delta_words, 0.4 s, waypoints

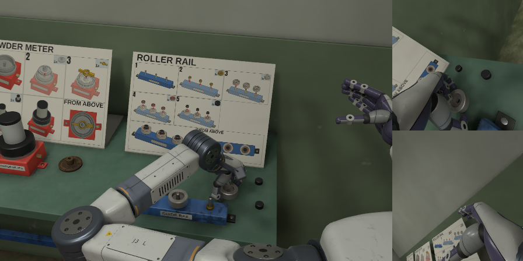R 347 461 793, -94 -4 35, 34 -31 89, 96, tips 15 -12 123, 21 106 124, 4 106 125, -13 107 122, -28 104 102. L 103 752 801, 0 100 1, -67 0 -74, 40, tips 15 -9 116, 15 -85 118, 6 -43 74, -10 -40 66, -21 -39 59. Base. Camera 1640, 1 57 82, 100 -2 0

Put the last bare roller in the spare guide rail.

L down 1 close 11t500493494i500506495m499500500r500500499l500500500 B500500500
